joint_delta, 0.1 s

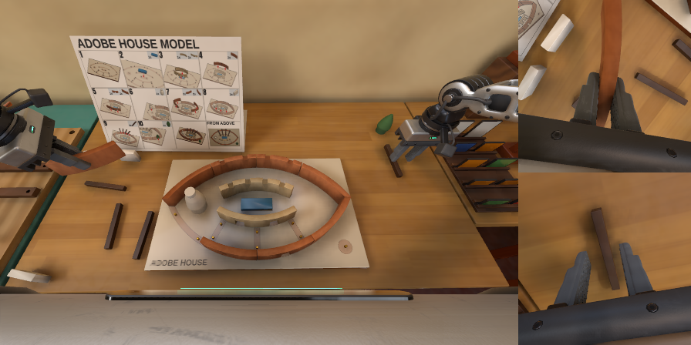R joints 84 61 -112 81 -89 63 -160, 456 -404 45, 0 0 -100, -1 100 0, 34. L joints 56 87 -71 101 -77 64 -60, 384 407 126, 14 -31 -94, -92 -39 -1, 14. Torso joints 455. Base. Head 0 58. Camera 109 0 514, 53 0 -85, 0 -100 0

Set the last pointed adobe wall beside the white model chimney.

L493486505568489539411486 B500500500
